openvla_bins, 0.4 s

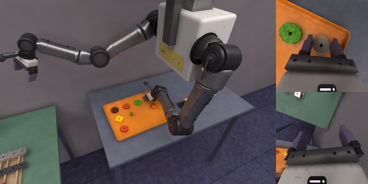R -582 -96 826, -44 75 49, -79 -58 18, 94. L 75 38 1228, -43 24 87, 77 -41 49, 53. Base. Camera 846, 0 -77 -64

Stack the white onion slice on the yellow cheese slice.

128 128 128 128 128 128 255 152 95 92 128 116 118 117 128 128 128
